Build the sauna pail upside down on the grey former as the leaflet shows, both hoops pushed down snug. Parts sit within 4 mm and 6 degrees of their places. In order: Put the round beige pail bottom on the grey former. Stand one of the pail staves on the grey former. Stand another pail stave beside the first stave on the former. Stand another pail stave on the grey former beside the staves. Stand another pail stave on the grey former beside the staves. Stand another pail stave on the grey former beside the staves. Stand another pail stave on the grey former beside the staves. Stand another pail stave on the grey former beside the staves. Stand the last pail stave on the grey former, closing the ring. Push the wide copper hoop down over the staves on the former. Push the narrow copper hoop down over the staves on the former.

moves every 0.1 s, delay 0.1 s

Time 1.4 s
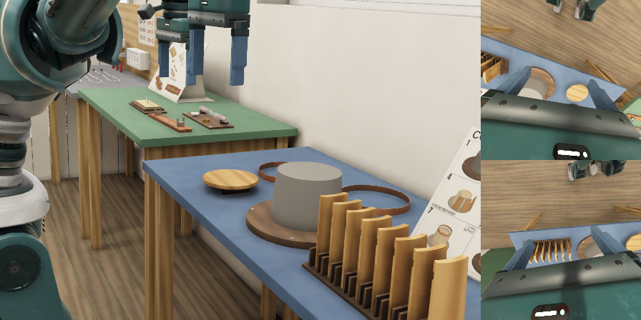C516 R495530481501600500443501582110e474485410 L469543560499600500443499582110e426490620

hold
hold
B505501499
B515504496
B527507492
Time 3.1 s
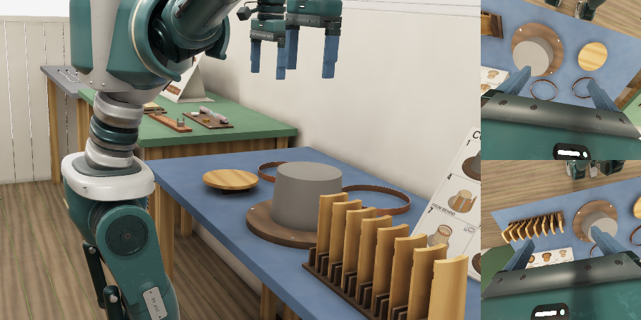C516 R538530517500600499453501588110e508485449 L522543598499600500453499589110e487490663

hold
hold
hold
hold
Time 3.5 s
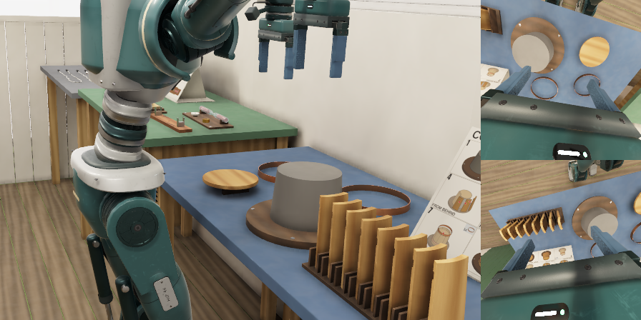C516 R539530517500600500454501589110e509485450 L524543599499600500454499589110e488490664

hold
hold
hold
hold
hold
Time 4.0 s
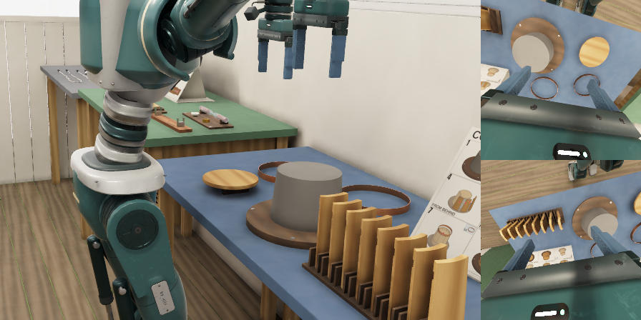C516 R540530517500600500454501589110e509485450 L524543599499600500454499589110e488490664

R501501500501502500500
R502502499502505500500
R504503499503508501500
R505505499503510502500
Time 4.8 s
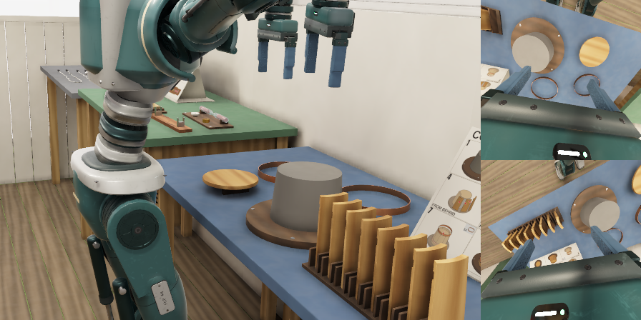C516 R543534517498600510480490597110e509492447 L524543599499600500454499589110e488490664

R509512502506520504500e503519496
R510513503506521505500e503520496
R510514505506521506500e505519498
R510516507505521507500e507519499
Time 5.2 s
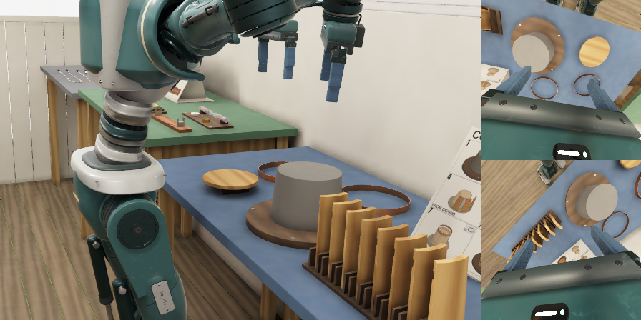C516 R547539518495598520510481598110e510500446 L524543599499600500454499589110e488490664

R510516509504521507500e509519500
R510517510504520508500e511520502
R509517512503520508500e512517503
R509518513502519508500e513514504
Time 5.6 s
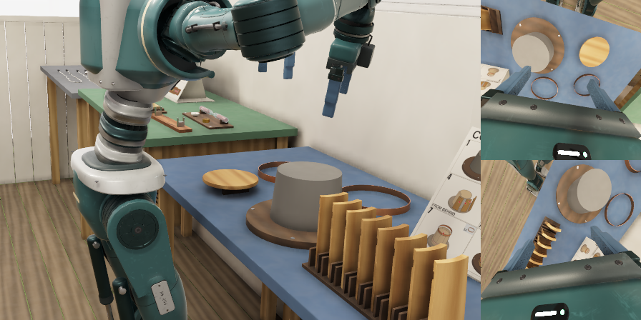C516 R552547522491596527541478589110e514508446 L524543599499600500454499589110e488490664

R509517514501519508500e514511505
R508517514500518508500e514510507
R508516513498517507500
R507515512497516506500
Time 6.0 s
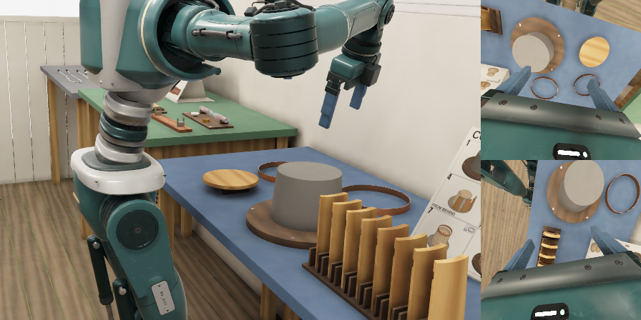C516 R555554528488595530565485575110e521512449 L524543599499600500454499589110e488490664

R507514512497515505500e513504508
R507513510497514505500e513504508
R507512508496512504500e511498508 Le499499500
R506511507496511503500e510497507
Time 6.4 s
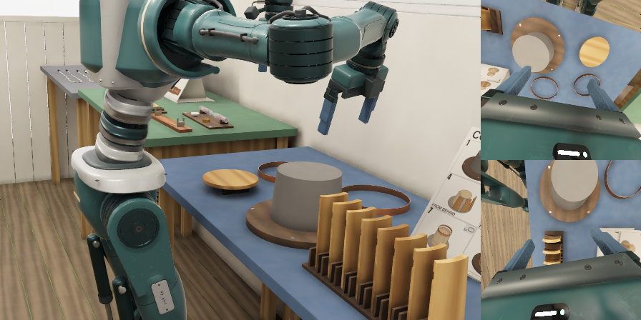C516 R558559532486595528579493561110e526514453 L524543599499600500454499589110e488489664

R507509506496512502500e510494507 Le499499500
R505509505496510502500e507496506
R504507503496508502500e505498505
R503505502497506501500e505497505
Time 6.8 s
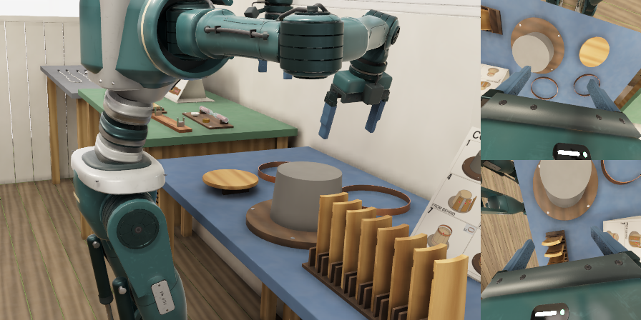C516 R560563534488596525587499549110e530512455 L524543599499600500454499589110e488489664

R503503501498504500500e502497503
R501502500499503500500
hold
hold
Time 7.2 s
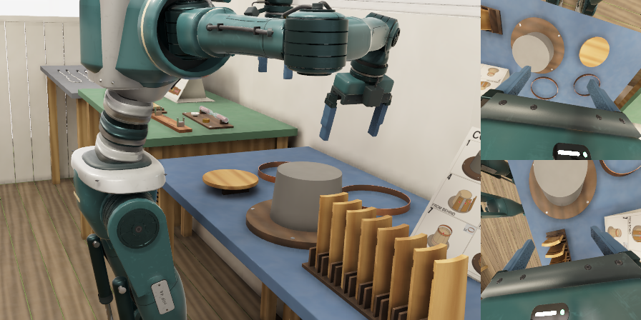C516 R561564535489597523589500545110e530512456 L524543599499600500454499589110e488489664

R492502512500500500496 L494505510499493501496
R483504526500500500489 L487511522499485502489
R475506539e521495521 L480517534498478503500
R471507546500499501493e527491528 L477520539497473503493
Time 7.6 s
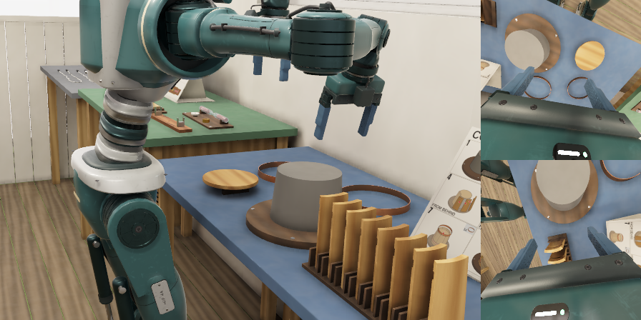C516 R557565542489597523590500545099e533512458 L521546605497600499442499581099e485490668

R468508549e531492537 L475522541496471503500
R468508549500500500493 L475522542496471503493
R467508549 L475521542496471503500
R468508549500500500494 L475521542496471502494
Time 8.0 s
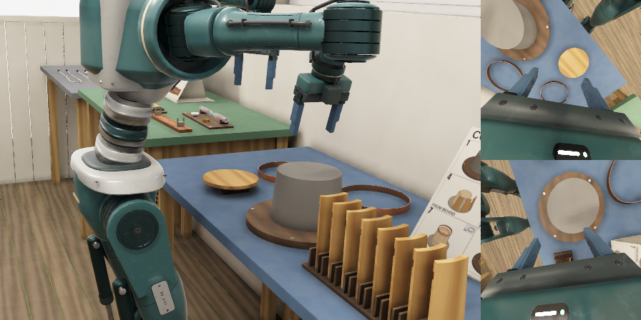C516 R543569565489597523589500545085e549508477 L509556624495599491411500546085e465498687

R468508550 L475522542496470502500
R468507550500500501493e521497561 L476522543496470501493
R468508549e515497564 L475522543495471501500
R469509549501500500493 L475522542495471500493
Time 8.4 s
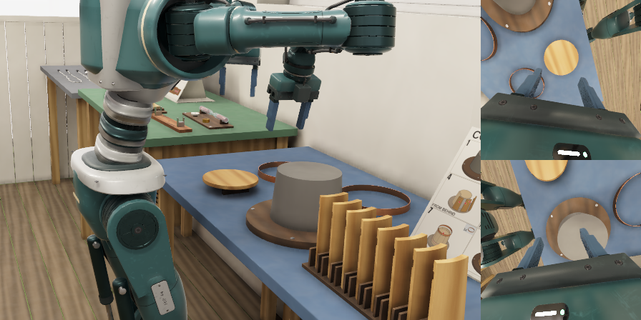C516 R529572586488597522589501545072e558507503 L499565641499598482400500505071e440506695

R469511548 L476524541496472499500
R470514547500500500496 L478527539497473499496
R474525541 L481536533497477499500e456511495
R479535534 L486544526497481499500e471508495
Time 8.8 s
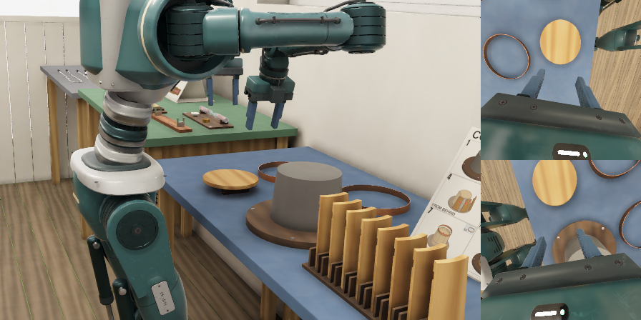C516 R517579606488597522589501545061e559511528 L491577657508597477406500466060e417513695

R486544523 L492550515498488500500
R492550514 L497553506500494500500
R497553507 L500554500
R498551504 L501551497
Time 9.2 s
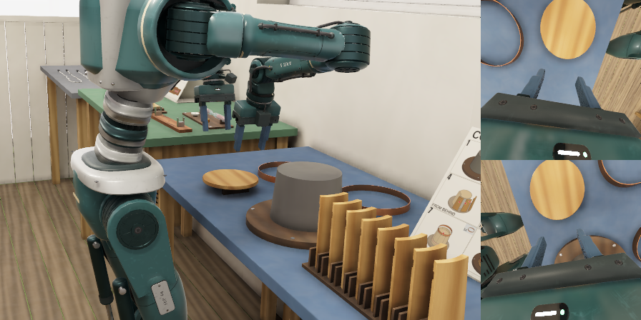C516 R513599613488597522589501545061e556523539 L489599661511597477411500455060e417517695

R499542502 L502541496
R500530501e496515503 L501530497
R500517501 L501516499
R500508500 L500507500
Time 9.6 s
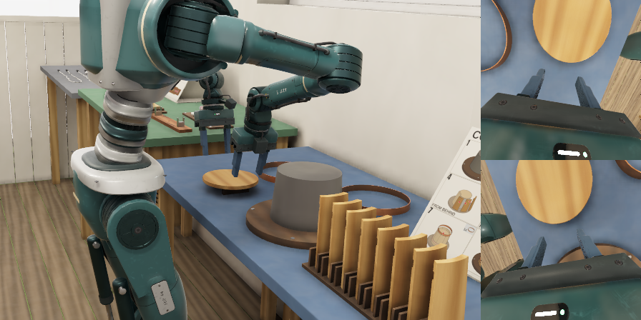C516 R512612614488597523589500545061e554531541 L489612659511597477411500455060e423521696

L500502500
hold
R500500500
hold
hold
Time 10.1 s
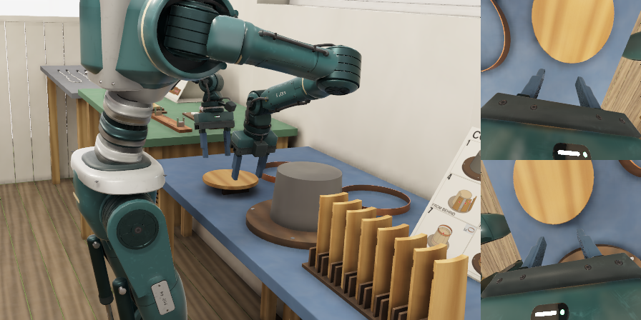C516 R512613614488597523589500545061e554531541 L489613659511597477411500455060e423521696

R502511501 L500511498
R503522502 L500521496
R501527503 L501526495
R499524504 L502523496
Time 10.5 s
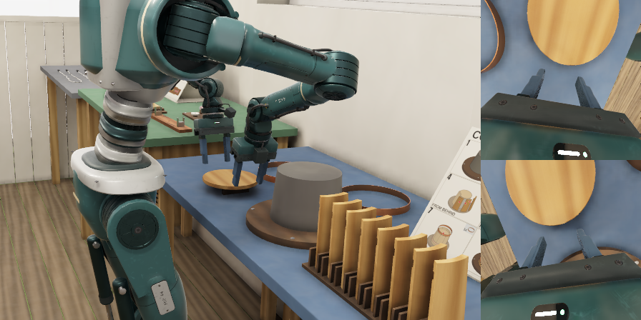C516 R513620615488597523589500545061e552536542 L489620658511597477411500455060e427524696

R497514505 L503514494e512504500
R496505508 L504505492
R496500509 L506500491
R495500509 L505500490
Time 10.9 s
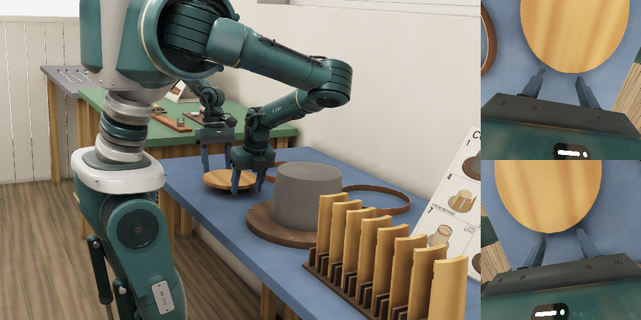C516 R511624618488597523589500545061e550539545 L491623655511597477411500455060e431526695

R495500509 L505499491
R495500509 L504499491
R495498509 L505499491
hold
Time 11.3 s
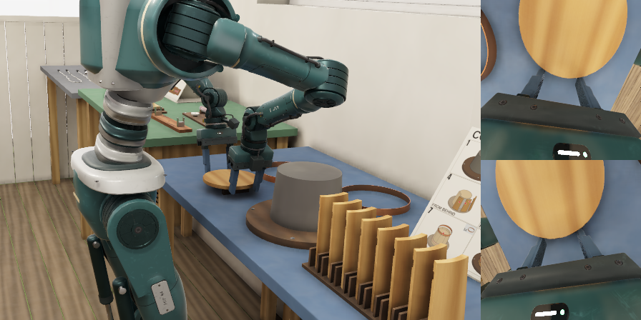C516 R511624619489597520589501546061e549539547 L491623654510597479411500455060e433526695

R495498508503501501500 L505499491497500498500
hold
hold
R495484508 L504486491
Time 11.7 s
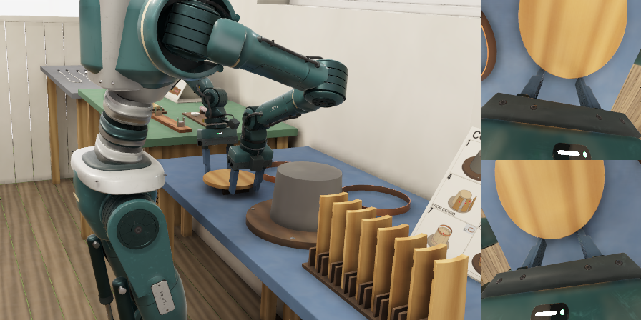C516 R511624619489597520589500545061e549539548 L492623654510597479410500455060e433527695

R495470508 L504471492
R496456509e508475500 L505457492
R496450508 L505451491497499498500
R497445506 L506447489
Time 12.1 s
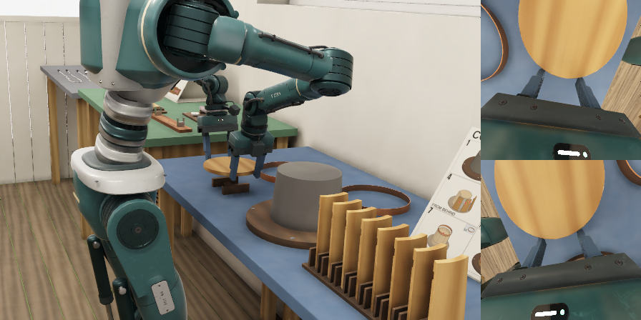C516 R511610619490597520589500546061e552530547 L492609654510597479410500455061e427521696

R499447501 L509448484497500498500
R506455489503503502500 L518456473497501498500e514485502
R513465477503504502500 L527466461497502498500e535490501
R519479468504504503500 L534479451496503498500e550495499
